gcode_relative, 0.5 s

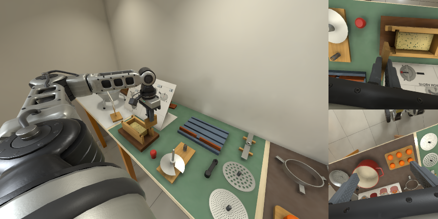R 282 -321 432, 0 0 -100, 0 100 0, 110. L 335 430 163, 0 0 -100, 4 100 0, 9. Base. Head 48 34. Camera 99 66 504, 55 62 -56, 74 -67 0

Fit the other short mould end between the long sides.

T2 G91 G1 X-26.1 Y24.6 Z-13.7 A0.2 B-0.1 C8.5 S0.0
